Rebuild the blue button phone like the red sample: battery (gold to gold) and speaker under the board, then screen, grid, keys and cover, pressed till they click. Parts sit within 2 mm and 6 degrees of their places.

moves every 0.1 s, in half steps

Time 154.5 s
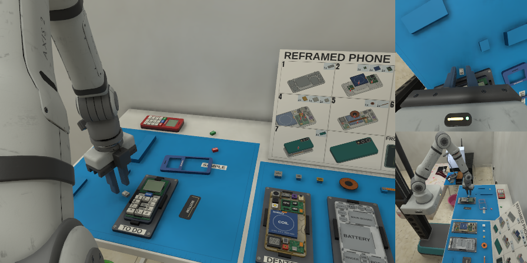C532 R448619386500600500555500583023e454475349

R513506490
R514514489
R513518490
R507516496
R503508498
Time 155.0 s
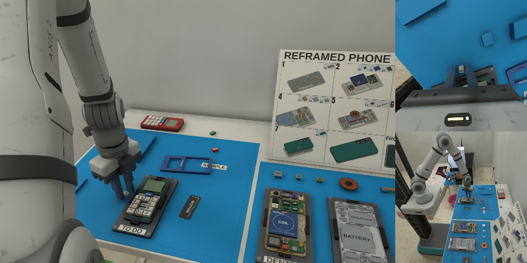C532 R451622384500600500555500583023e456476351

hold
R500500500
R500500500500500500486
hold
hold
hold
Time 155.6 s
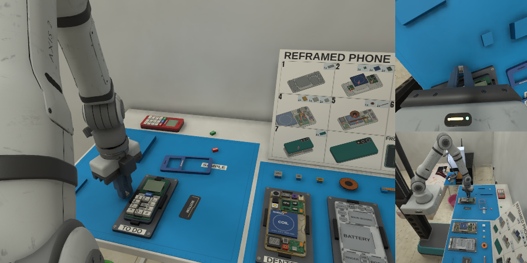C532 R451622384500600500555500583011e456477351

hold
hold
R500500500500500500497
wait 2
R500488500
R500474500500504500500
R501464497500530500500
R504464495500560500500
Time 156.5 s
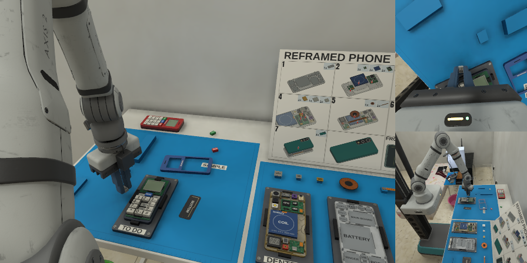C532 R451617384500600500566500575010e456474348

R505470492500580500500
R508478490500588500500
R509484488500590500500
R512488486501590502500
R514492485501592502500
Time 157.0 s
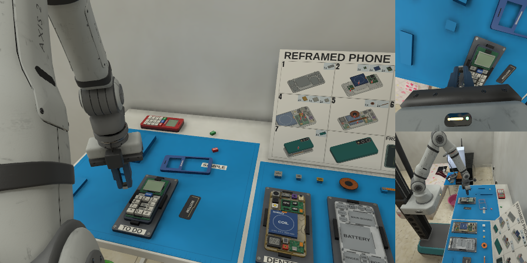C532 R453613382500600500599500515010e458469343

R514494485500592500500
R515496482498592501500
R515496482498592501500
R515496482500592500500
R513498483500592500500
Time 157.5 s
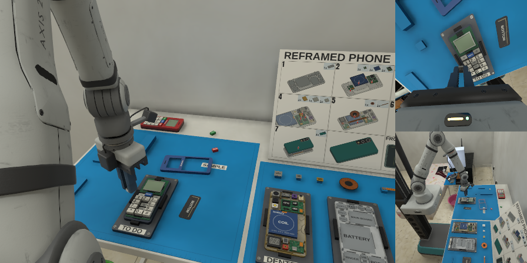C532 R457611377500600500573500431010e460467341

R513500483500592500500
R515502482500592500500
R515502482500590500500
R515502482500590500500
R515504482500582500500
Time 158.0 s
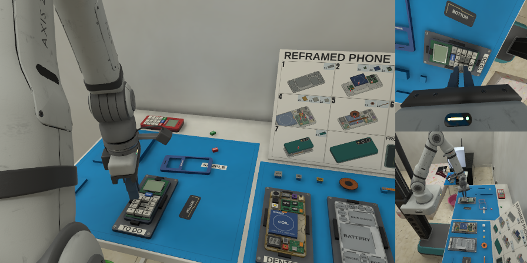C532 R461612372500600500501500400010e462466339

R516506479500570500500
R515510482500542500500
R512514486500518500500
R507516491
R502512496
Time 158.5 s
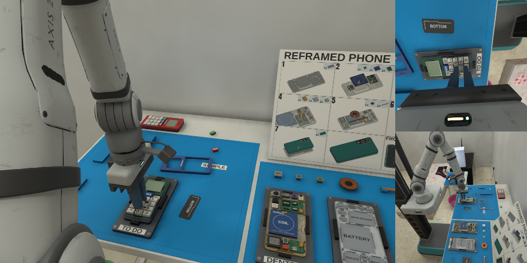C532 R464615369500600499475500403010e464467341

R502508499
hold
hold
R498500501
hold
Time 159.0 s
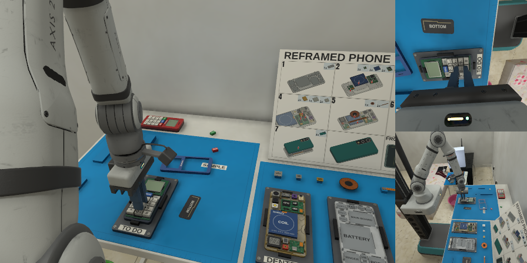C532 R464616369500600499475500403010e464468342

R500500500
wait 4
R500502500498500501500
R500504500
R500506500
hold
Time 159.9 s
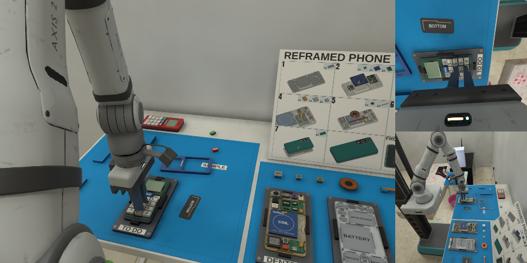C532 R464617369500600499475499403010e464469343

R499504498
hold
R500502500500500500505
hold
hold
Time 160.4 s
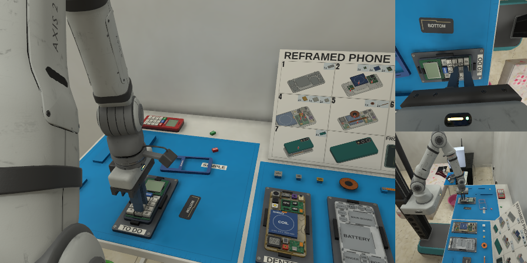C532 R464617369500600499475499403013e464469343

hold
hold
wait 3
R502486499
R506472506500502500513
R527468530500510500500
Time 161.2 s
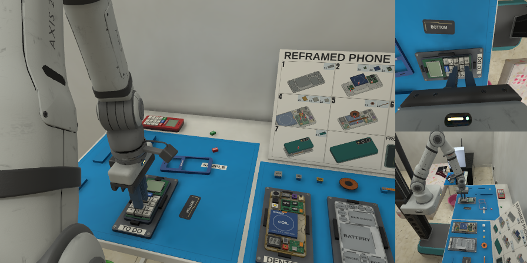C532 R465614370500600499474499403017e465467341

R550476561500522500500
R571488586500538500500
R581496598500554500500
R584498604502562499500
R586500602502562499500
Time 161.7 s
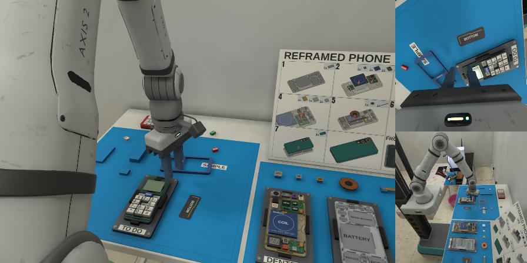C532 R484611393500600499437499422028e475471346

R585500601502562499500
R585500601502562499500
R581500598502558499500
R574502591502552499500
R560510574502538499500
